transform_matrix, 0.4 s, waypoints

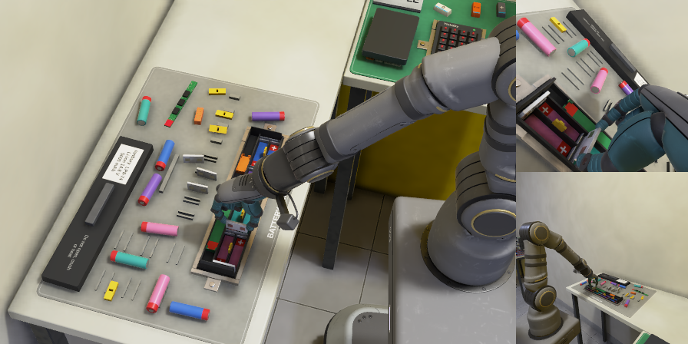R 431 8 40, 0 3 -100, 98 -18 -1, 19, tips 13 17 104, 13 60 105, 5 37 54. Base. Camera 339 671 1049, 5 -60 -80, -99 -11 1
matrix: 0.180 0.984 -0.003 0.431 0.983 -0.180 0.028 0.008 0.027 -0.008 -1.000 0.040; gripper: 0.019; thumb: 0.013 0.017 0.104; index: 0.013 0.060 0.105; middle: 0.005 0.037 0.054
base: 0.000 0.000 0.000

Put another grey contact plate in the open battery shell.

matrix: 0.171 0.985 -0.003 0.433 0.985 -0.171 0.019 0.008 0.018 -0.006 -1.000 0.035; gripper: 0.004; thumb: 0.014 0.033 0.101; index: 0.015 0.044 0.101
